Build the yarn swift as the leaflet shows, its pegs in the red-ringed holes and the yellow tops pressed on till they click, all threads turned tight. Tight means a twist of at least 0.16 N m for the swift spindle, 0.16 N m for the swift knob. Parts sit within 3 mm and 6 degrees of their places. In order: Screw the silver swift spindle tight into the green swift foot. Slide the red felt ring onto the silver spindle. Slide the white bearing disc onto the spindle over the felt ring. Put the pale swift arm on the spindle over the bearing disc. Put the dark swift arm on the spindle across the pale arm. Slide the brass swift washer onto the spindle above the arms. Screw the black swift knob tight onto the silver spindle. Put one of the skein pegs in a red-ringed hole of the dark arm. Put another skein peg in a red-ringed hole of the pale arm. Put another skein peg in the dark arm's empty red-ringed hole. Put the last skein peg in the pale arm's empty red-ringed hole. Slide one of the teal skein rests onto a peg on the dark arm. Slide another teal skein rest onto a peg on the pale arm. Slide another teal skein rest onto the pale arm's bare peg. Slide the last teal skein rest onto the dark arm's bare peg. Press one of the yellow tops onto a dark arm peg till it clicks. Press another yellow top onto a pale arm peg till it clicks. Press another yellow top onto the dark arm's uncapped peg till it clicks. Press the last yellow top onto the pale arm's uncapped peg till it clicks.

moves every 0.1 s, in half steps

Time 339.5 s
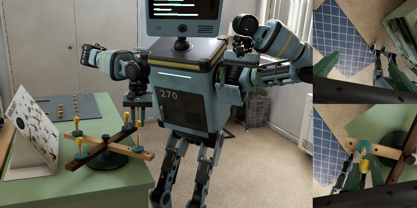C518 R483610529500600500400500502023e431552586 L571567510500600500417500555110e640548519

hold
R500504500
hold
hold
R500502488
R498504475
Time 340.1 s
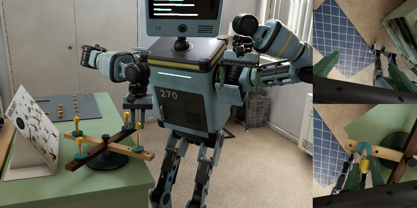C518 R483612527500600500400500502023e432553585 L571567510500600500417500555110e640548519

R498512475
R498516486
R499514494
R500510500
R500508502
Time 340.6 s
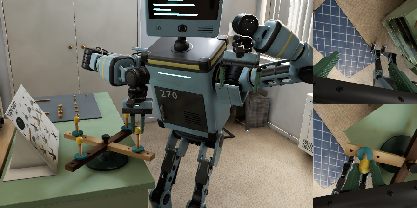C518 R483616524500600500400500502023e433555583 L571567510500600500417500555110e640548519

R500508502
R500514500
R500520500
R502524498
R504524499
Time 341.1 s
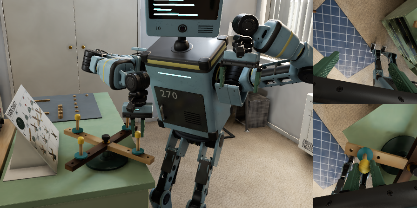C518 R483620524500600500400500502023e433557582 L571567510500600500417500555110e640548519

R504524499
R502526498
R500528500
R498530500
hold
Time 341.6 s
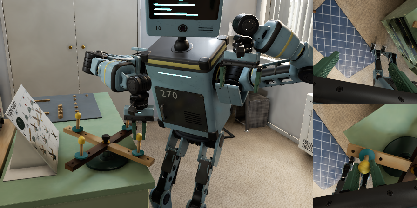C518 R484622523500600499400500502023e434559582 L572567510500600500417500555110e640548519

R496520501
R495510503
R493500503
R493492503
R493484503
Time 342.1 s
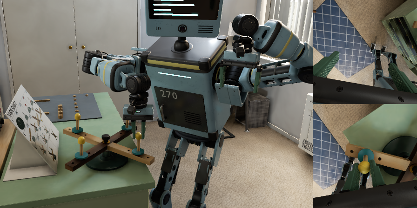C518 R483621524500600500400500502022e433558582 L571567510500600500417500555110e640548519

R493480503
R495478503
R500484502
R500490500
hold
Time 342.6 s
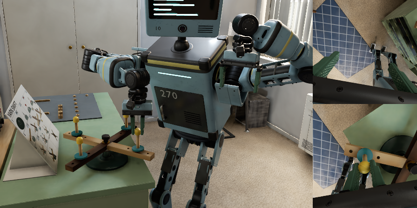C518 R483617524500600500400500502022e433556583 L571567510500600500417500555110e640548519

R500498500
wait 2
R500498500
R500494500
R500494500
R500496500
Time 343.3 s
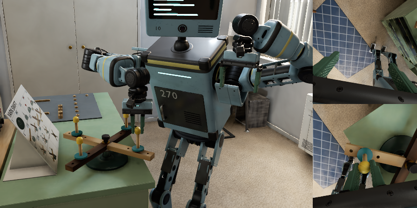C518 R483616524500600500400500502022e433556583 L571567510500600500417500555110e640548519

hold
hold
hold
R500490500
R500482502
R500482512
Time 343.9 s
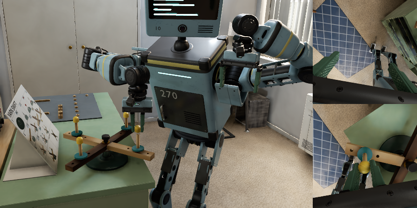C518 R483614524500600500400500502022e433555583 L571567510500600500417500555110e640548519

R503490521
R501496520
R500498514
hold
hold
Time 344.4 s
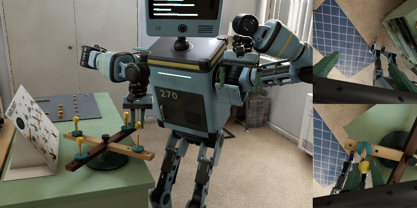C518 R483612528500600500400500502022e431553585 L571567510500600500417500555110e640548519

hold
R500486500
R500472502e506478503
R492464513
R479468529498500502500
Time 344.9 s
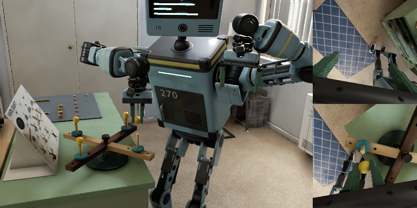C518 R482607529500600500400500502022e431550587 L571567510500600500417500555110e640548519

R459482550494500501500
R446492566492500499500
R438498575492500499500
R438500577492500501500
R440500577494500501500
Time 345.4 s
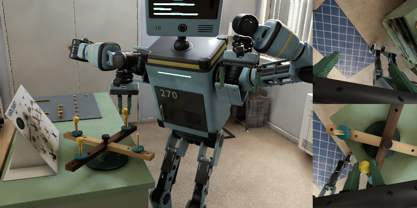C518 R467605549500600491400500502022e415549606 L571567510500600500417499556110e640548519

R440500577494500501500
R440500577492500501500e453506606
R438500577492500501500
R438500579494500501500
R440498577492500501500
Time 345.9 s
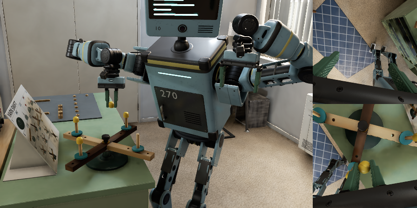C518 R451605569499599484400500502022e403553634 L571567510500600500417499555110e640548519

R440500577492500501500
R438500577494500501500
R438500577494500501500
R440502575492500501500
R445518570492500501500
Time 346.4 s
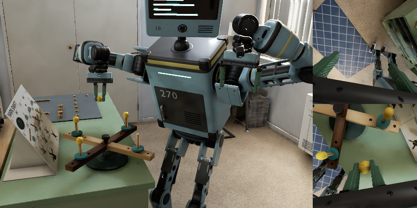C518 R435605590499597475400500502022e402564668 L571567510500600500417499555110e640548519

R453534559494500499500
R469554537498500500500
R485568516
R495572503
R496568499
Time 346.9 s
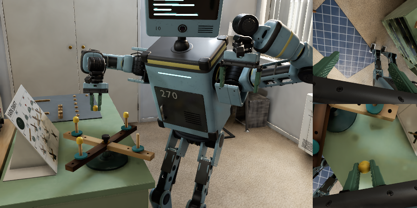C518 R429621597499597474400500502022e407572685 L571567510500600500417500555110e640548519

R498566500
R500568500
R502568500
R502566500
R500566500
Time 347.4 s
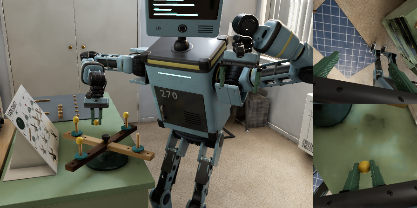C518 R429639597499597474400500502022e407575684 L571567510500600500417500555110e640548519

R500566500498500500500
R500562500
R500552500
R500538500e494502487
R500524500e495496491
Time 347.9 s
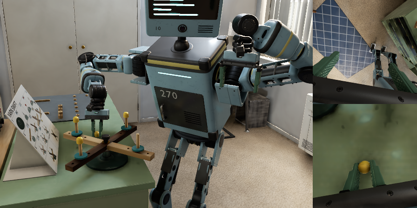C518 R429653597499596473400500502022e406577681 L571567510500600500417500555110e640548519

R500508500
hold
R500500500
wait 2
R500502500
hold
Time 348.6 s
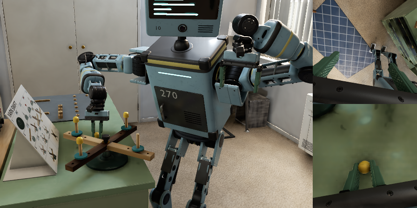C518 R429654597499596473400500502022e406577681 L571567510500600500417500555110e640548519

R500502500
R500502500
R500504500
hold
R500502500
R500502500
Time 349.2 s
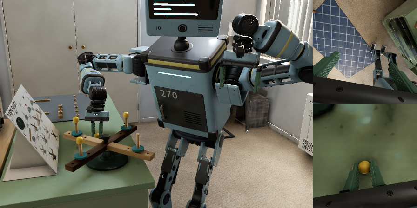C518 R429655597499596473400500502022e405577680 L571567510500600500417500555110e640548519

R500504500
hold
R500502500
R500502500
R500504500
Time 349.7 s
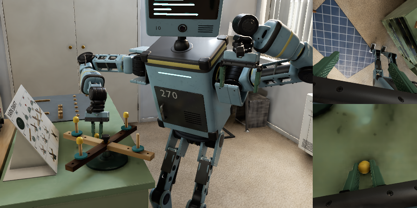C518 R429655597499596473400500502022e405577680 L571567510500600500417500555110e640548519

hold
R500500500
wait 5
R500500500500500500519
hold
hold
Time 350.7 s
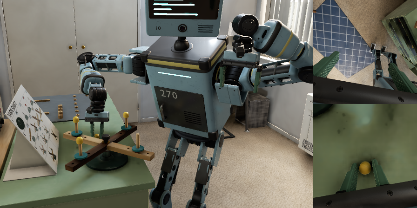C518 R429656597499596473400500502038e405577680 L571567510500600500417500555110e640548519

R502498500
R500486500
R500472500
R500456500504500501500
R500450502508500499500
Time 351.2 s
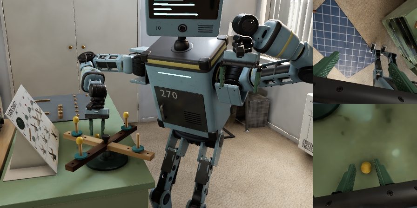C518 R429650597499597474400500502041e406576681 L571567510500600500417500555110e640548519

R500458502518500499500
R500474502527500498500
R500488502533500500500
R500500502530500501500
R502510502520500501500
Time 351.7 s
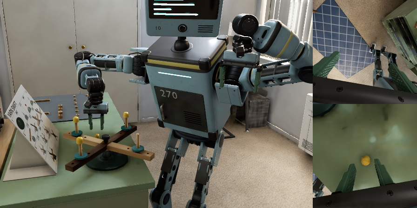C518 R429643598500600494400500502041e402574670 L571567510500600500417500555110e640548519

R502514502508500499500
R500510502
hold
hold
hold
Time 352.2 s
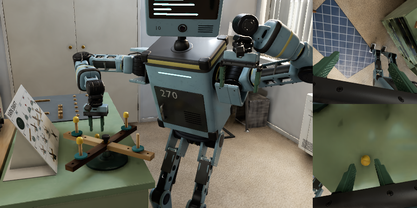C518 R429646598500600500400500502041e401574667 L571567510500600500417500555110e640548519

R500512502500500500495
R499526506
R499538508
R499542504
R500534502
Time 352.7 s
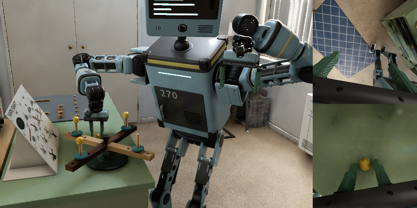C518 R429653599500600500400500502036e401576667 L571567510500600500417500555110e640548519

R500522500500500500475
R500510500
R500504500
R500504500
Re498492498
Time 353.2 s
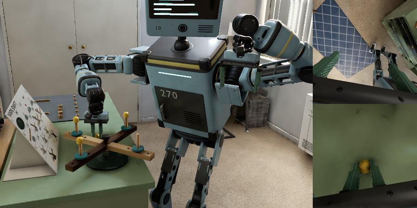C518 R429655599500600500400500502023e401577667 L571567510500600500417500555110e640548519

hold
hold
R500488500
R502470498
R508450491
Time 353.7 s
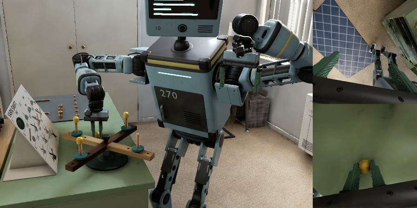C518 R430651599500600500400500502023e401576667 L571567510500600500417500555110e640548519

R516438478
R531438461
R544444445
R550444434
R553444428e497464402
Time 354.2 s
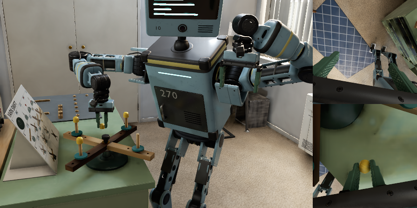C518 R438637587500600500400500502023e399570652 L571567510500600500417500555110e640548519

R558450425e506462392
R560456423e512468395
R562462421e520474394
R563464419e528474397
R563468419e535474401
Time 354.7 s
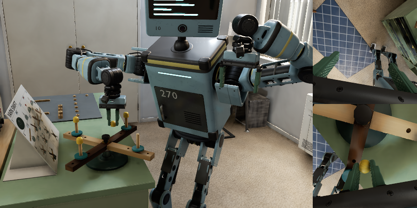C518 R456624564500600501400500502023e403562623 L571567510500600500417500555110e640548519

R563466419
R560466421
R561466419
R561466419
R560468421
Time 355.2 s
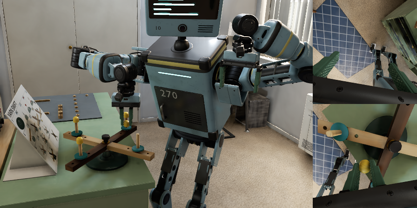C518 R470616545500600501400500502023e417556599 L571567510500600500417500555110e640548519

R557470427
R552474434
R539482450
R526494466
R513508482
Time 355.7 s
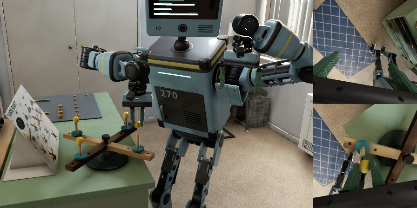C518 R483610529500600501400500502023e430554585 L571567510500600500417500555110e640548519

R505518493
R500514498
hold
hold
R500502490
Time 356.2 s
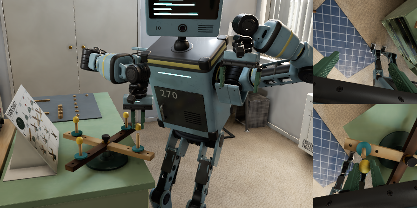C518 R483613528500600500400500502023e431556585 L571567510500600500417500555110e640548519

R497504479
R499510482
R498514487
R499514496498500500500
R500510500
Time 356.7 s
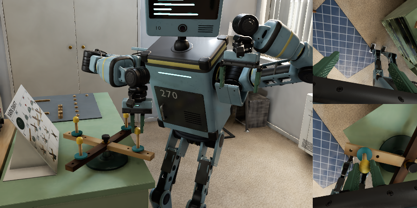C518 R482616525500600500400500502023e433558583 L571567510500600500417500555110e640548519

R502506502
R502506502e502496498
R500514500
R500520500
R502526498
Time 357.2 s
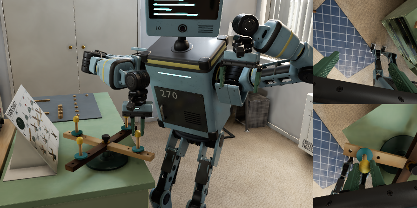C518 R483619525500600500400500502023e432558583 L571567510500600500417500555110e640548519

R505526497
R505524497
R502522498
R500522500
R500524502
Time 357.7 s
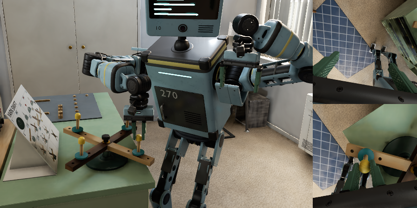C518 R484623524500600499400500502023e433561582 L572567510500600500417500555110e640548519

R498522502
R498520502
R496512501
R495502503
R493492503
R495484503
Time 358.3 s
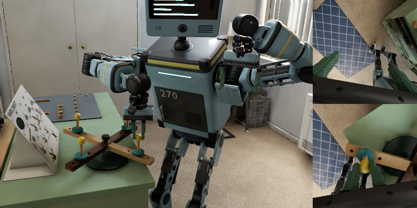C518 R483622524500600500400500502022e433560582 L571567510500600500417500555110e640548519

R495480503
R498478502
R498482500
R498488500
hold
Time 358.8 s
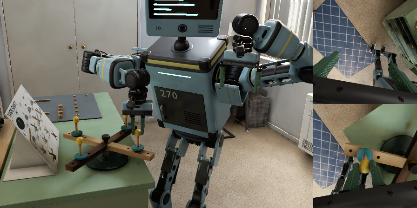C518 R483617525500600500400500502022e432558583 L571567510500600500417500555110e640548519

hold
hold
R500504500
R500506500
R500506500
R500506500500500500513
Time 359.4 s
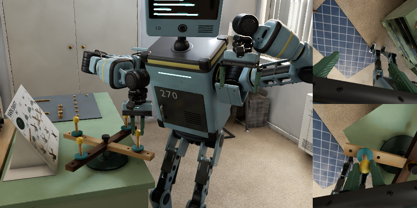C518 R483618525500600500400500502022e432558583 L571567510500600500417500555110e640548519

hold
R500502500
R500502500
hold
hold
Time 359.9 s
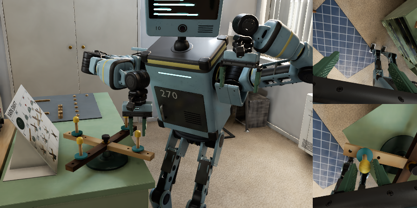C518 R483619525500600500400500502035e432559583 L571567510500600500417500555110e640548519

hold
hold
hold
R500486500
R500470500
R501452504
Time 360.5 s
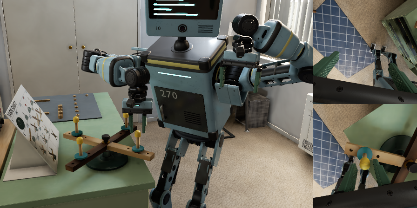C518 R483614525500600500400500502035e432557583 L571567510500600500417500555110e640548519

R506446513
R514458527
R521480544
R531492566e484480520
R540496584
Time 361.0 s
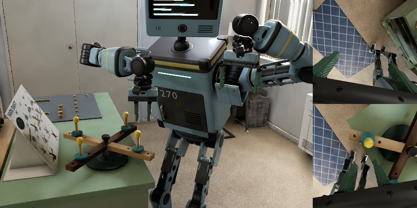C518 R488607537500600499400500502035e430551586 L571567510500600500417500555110e640548519

R543496593502498500500
R545494593
R545496593
R545496593
R545496595
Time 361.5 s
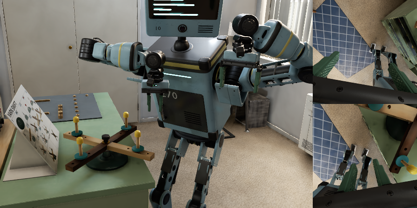C518 R499605559500600500400500501035e429546590 L571567510500600500417500555110e640548519

R545496593e512472502
R545496591500498498500
R536496573
R518498538
R507500509502500500500
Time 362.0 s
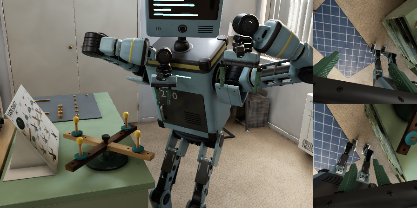C518 R509604579500600499400500500035e433541590 L571567510500600500417500555110e640548519

hold
hold
hold
hold
hold
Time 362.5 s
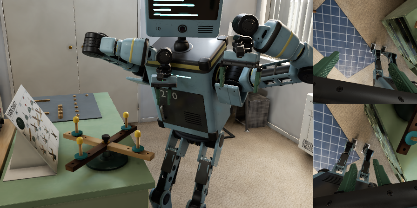C518 R509604579500600500400500500035e433541589 L571567510500600500417500555110e640548519

hold
hold
hold
hold
hold
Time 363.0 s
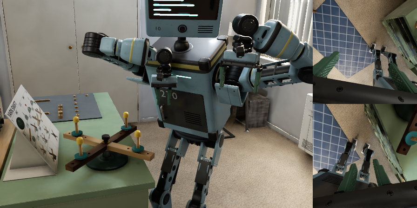C518 R509604579500600500400500500035e433541589 L571567510500600500417500555110e640548519

done
